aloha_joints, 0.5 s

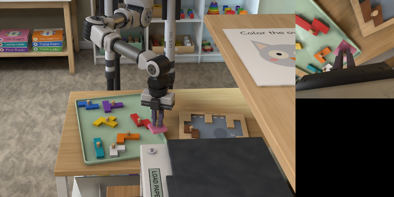R joints 31 98 -97 81 -81 84 -114, 827 100 88, 1 1 -100, 28 96 1, 12. Torso joints 573. Base. Camera 2071 99 903, -87 -2 -50, -3 100 1
[0.534, 1.712, -1.691, 1.414, -1.416, 1.464, -1.995, 0.11, 0.573, 0.000, 0.000, 0.000]

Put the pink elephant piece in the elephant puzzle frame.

[0.482, 1.761, -1.678, 1.622, -1.393, 1.450, -1.526, 0.00, 0.573, 0.000, 0.000, 0.000]
